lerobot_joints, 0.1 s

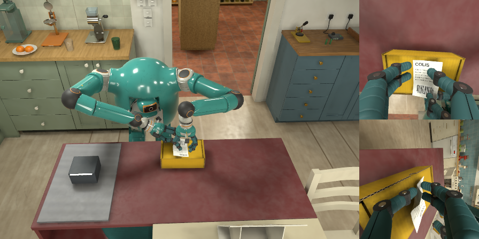R joints 124 42 -102 119 -137 10 -115, 366 171 102, 3 83 -55, 11 55 83, 6, tips 0 -12 145, 12 11 146, -12 11 146. L joints 95 69 -53 109 -81 103 -28, 459 211 130, 0 0 -100, -2 -100 0, 29, tips 0 24 145, 12 -22 147, -12 -23 146. Torso joints 437. Base. Camera 1412 144 1113, -76 3 -64, 4 100 0
{"right_j1.pos": 123.5, "right_j2.pos": 42.2, "right_j3.pos": -102.5, "right_j4.pos": 119.4, "right_j5.pos": -137.5, "right_j6.pos": 10.1, "right_j7.pos": -114.7, "right_grip.pos": 5, "right_thumb_x.pos": 0.0, "right_thumb_y.pos": -12.3, "right_thumb_z.pos": 144.6, "right_index_x.pos": 11.5, "right_index_y.pos": 11.3, "right_index_z.pos": 146.4, "right_middle_x.pos": -11.5, "right_middle_y.pos": 10.9, "right_middle_z.pos": 146.2, "left_j1.pos": 94.9, "left_j2.pos": 69.1, "left_j3.pos": -53.3, "left_j4.pos": 109.0, "left_j5.pos": -81.0, "left_j6.pos": 103.2, "left_j7.pos": -28.1, "left_grip.pos": 23, "left_thumb_x.pos": 0.0, "left_thumb_y.pos": 24.1, "left_thumb_z.pos": 145.2, "left_index_x.pos": 11.5, "left_index_y.pos": -22.4, "left_index_z.pos": 146.5, "left_middle_x.pos": -11.5, "left_middle_y.pos": -22.5, "left_middle_z.pos": 146.5, "t1.pos": 436.5, "forward.pos": 0.0, "left.pos": 0.0, "turn_left.pos": 0.0}

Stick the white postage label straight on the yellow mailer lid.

{"right_j1.pos": 121.9, "right_j2.pos": 42.2, "right_j3.pos": -100.3, "right_j4.pos": 120.4, "right_j5.pos": -138.2, "right_j6.pos": 13.5, "right_j7.pos": -113.9, "right_grip.pos": 5, "right_thumb_x.pos": 0.0, "right_thumb_y.pos": -11.9, "right_thumb_z.pos": 144.3, "right_index_x.pos": 11.5, "right_index_y.pos": 11.1, "right_index_z.pos": 146.5, "right_middle_x.pos": -11.5, "right_middle_y.pos": 11.0, "right_middle_z.pos": 146.1, "left_j1.pos": 94.9, "left_j2.pos": 69.1, "left_j3.pos": -53.3, "left_j4.pos": 109.0, "left_j5.pos": -81.0, "left_j6.pos": 103.2, "left_j7.pos": -28.1, "left_grip.pos": 24, "left_thumb_x.pos": 0.0, "left_thumb_y.pos": 24.4, "left_thumb_z.pos": 145.3, "left_index_x.pos": 11.5, "left_index_y.pos": -22.6, "left_index_z.pos": 146.6, "left_middle_x.pos": -11.5, "left_middle_y.pos": -22.5, "left_middle_z.pos": 146.6, "t1.pos": 436.5, "forward.pos": -0.1, "left.pos": 0.1, "turn_left.pos": 0.0}
